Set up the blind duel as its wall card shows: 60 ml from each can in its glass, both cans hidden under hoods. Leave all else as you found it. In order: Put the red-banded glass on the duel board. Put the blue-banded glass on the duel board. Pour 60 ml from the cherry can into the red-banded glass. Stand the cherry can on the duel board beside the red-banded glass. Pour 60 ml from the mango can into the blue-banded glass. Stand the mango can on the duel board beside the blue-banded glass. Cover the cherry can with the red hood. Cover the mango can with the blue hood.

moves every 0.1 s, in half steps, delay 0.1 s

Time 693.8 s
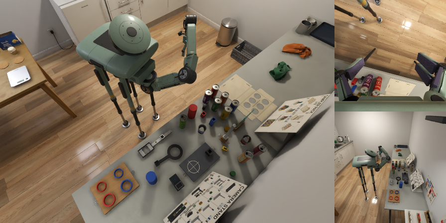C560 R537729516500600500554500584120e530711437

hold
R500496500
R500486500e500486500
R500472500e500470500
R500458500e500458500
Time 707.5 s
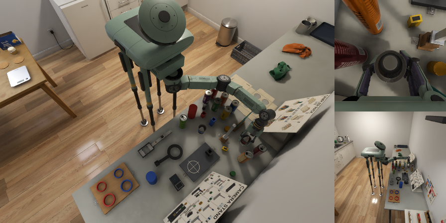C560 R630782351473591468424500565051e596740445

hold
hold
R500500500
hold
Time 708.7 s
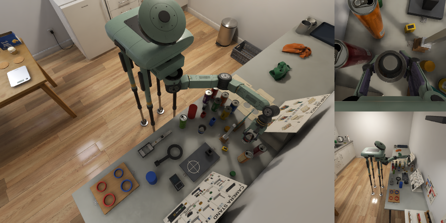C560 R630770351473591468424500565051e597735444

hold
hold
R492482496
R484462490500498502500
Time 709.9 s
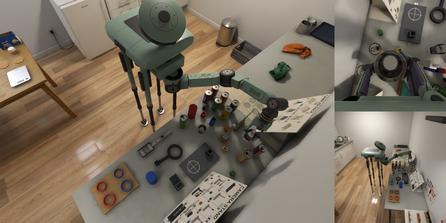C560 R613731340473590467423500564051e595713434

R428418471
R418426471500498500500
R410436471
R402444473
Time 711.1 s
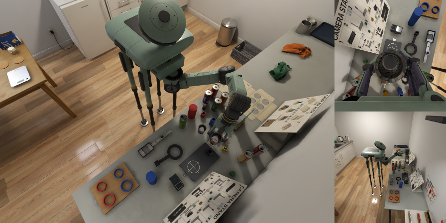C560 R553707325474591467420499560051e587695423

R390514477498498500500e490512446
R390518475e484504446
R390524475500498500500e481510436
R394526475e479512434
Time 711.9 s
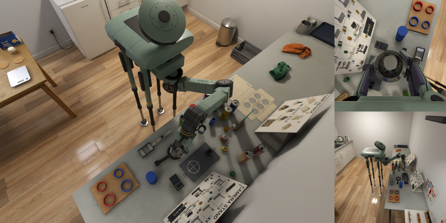C560 R508717313475591466418500558051e579697399

R398546471500498500500e455502438
R398546471e449496440
R400544469500498502500e447500442
R398544469498496502500e441500441
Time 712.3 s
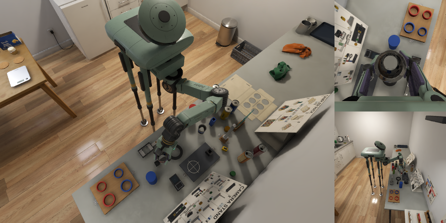C560 R484728306476591466418499557051e566698381

R398546469
R400544471498498500500
R402544471
R400544471500498500500
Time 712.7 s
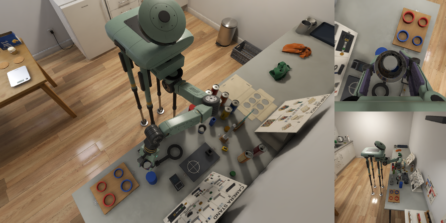C560 R463737300477591465417500555051e552699369

R398546469
R400544469498498500500
R402544469498498502500
R398544467498498502500
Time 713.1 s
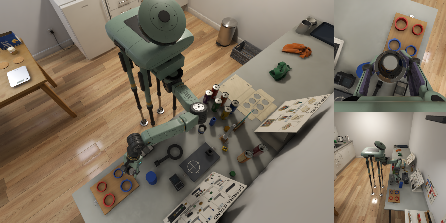C560 R441747294477591465416500554051e534702359

R400544467
R400544469500498500500
R400546469500496500500
R396546469
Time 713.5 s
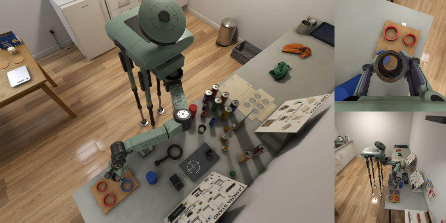C560 R420757287478591465415499553051e512707353

R398546467
R404542467496498502500
R410540471
R420536473498498500500
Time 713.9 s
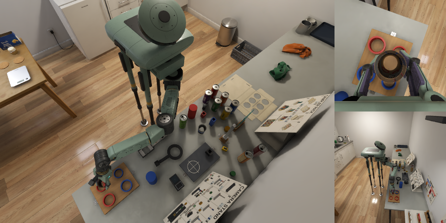C560 R402765282478591465414499552051e494713352

R442526479
R464516486498498500500
R486506490
hold
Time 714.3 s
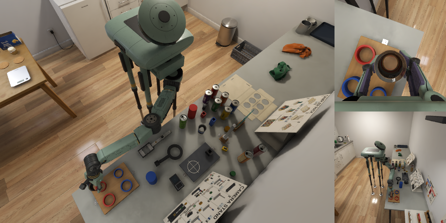C560 R391770278479591464414500551051e475719356

hold
R502498500
hold
hold
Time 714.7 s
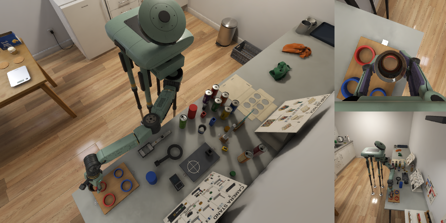C560 R391770278478591463414500551051e475719356

hold
R504508504
R508516510
R510520510
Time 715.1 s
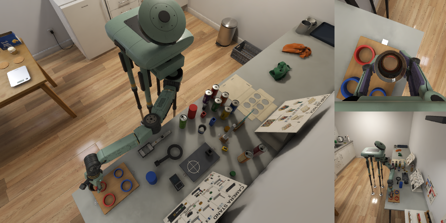C560 R391771279479591463414500551051e476719356

R508516508
R504516504
R500518502
R500518500
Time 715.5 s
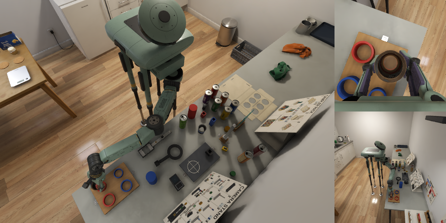C560 R392775280478591463414500551051e480720354

R500514500
R500508500
hold
hold
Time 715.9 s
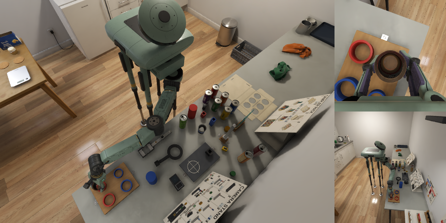C560 R392777280478591464414500551051e480722354

hold
R500500500500500500522
hold
hold
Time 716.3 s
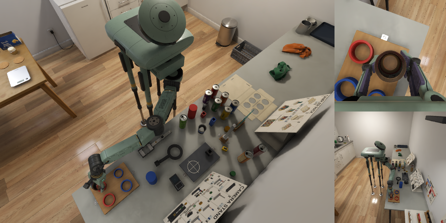C560 R392777280478591463414500551060e480722354

hold
hold
hold
hold
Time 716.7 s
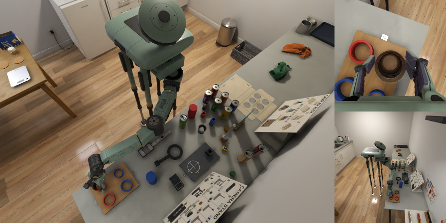C560 R392777280478591463414500551076e480722354

hold
R504482504
R508462510
R516440518
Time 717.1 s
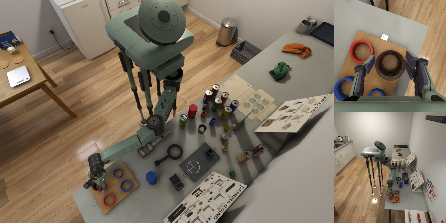C560 R393774281478591463414500551076e482720354

R524430528502500500500
R546440538
R568458549502502498500
R586476555504504498500
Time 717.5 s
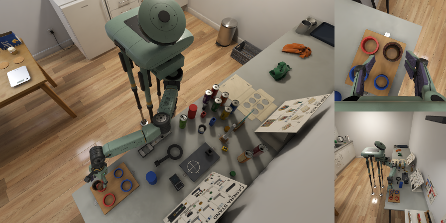C560 R402762289478591464414500551076e495711353

R593486561
R597492561504502498500
R597492563504504498500
R599492561506504496500
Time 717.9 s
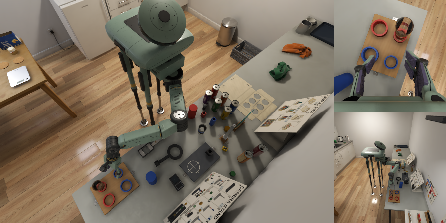C560 R419760300478591465415500553076e513706353

R599494559
R601496559504502496500
R603496557504504498512e602496539
R604496555506504498500
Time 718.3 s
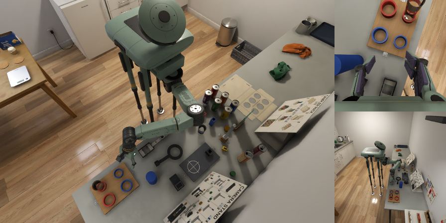C560 R442758314479592468416500555077e541702362

R604500551
R602500549504502498500
R606502551504504496500
R606502547504504496500
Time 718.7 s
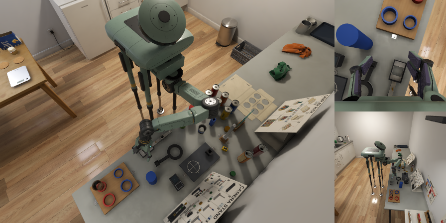C560 R461758323479593470417500556088e556702371

R604504545504504498500
R608506543504502498500
R610508541504502498500
R610508539504504498500e571534591
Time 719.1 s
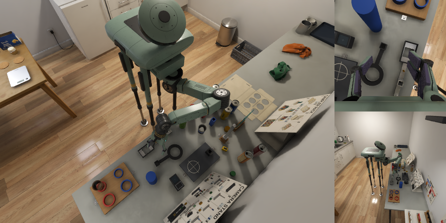C560 R482759333480594472419500558088e574704387

R610508541504504498500e565536597
R608506541504502498500e557534601
R606506543504502496500e549534602
R608506547504504496500e541534608
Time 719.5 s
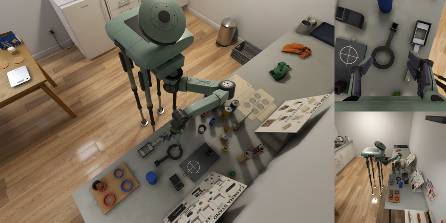C560 R507760343481595475420500560088e591713413

R606506549
R604506551504502498500
R600504553504502498500
R599504557504504498500
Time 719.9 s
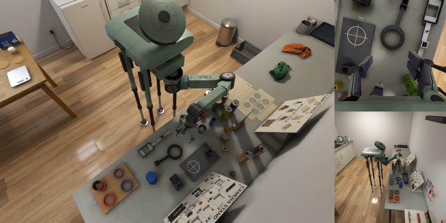C560 R529761354481595477421500562088e596720437

R599502561504504496500
R595502563
R591502561504502498500
R585502559504502498500
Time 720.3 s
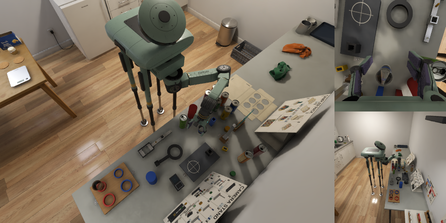C560 R548762367482596479423500564088e594727460

R574500555
R554500540502502498500
R534500526
R516500512
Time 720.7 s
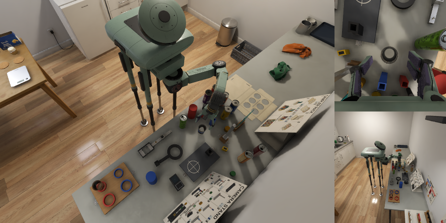C560 R559762376482596480424499565088e591731470

hold
hold
hold
hold
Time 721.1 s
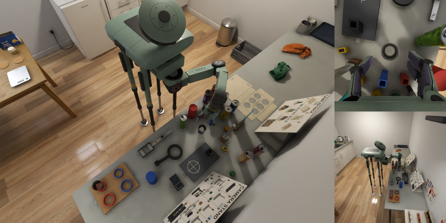C560 R561762377483597480424499565088e591731472

R498514496500500498485
R496530494
R492548490
R490556488
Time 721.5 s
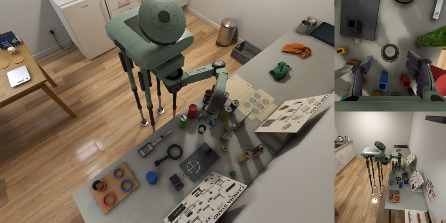C560 R560766376484597481424500565080e591732472

R490554488
R492544492
R494534494
R496532494
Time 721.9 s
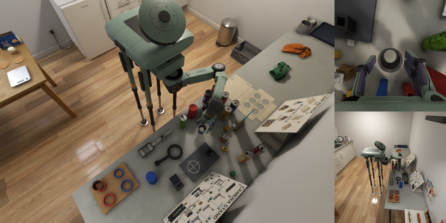C560 R558776374484597481424500565073e591737471

R496528494
R496522498e498520496
R498512498e500514500
R500504500
